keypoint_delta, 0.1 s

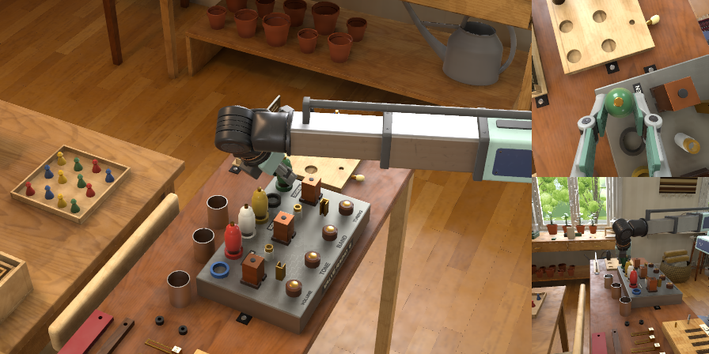R 21 1113 1306, 39 82 43, 73 1 -68, 30. Base. Camera 1204, -1 65 76, 100 1 0

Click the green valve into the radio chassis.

R501513502522500479479500519 B500500500
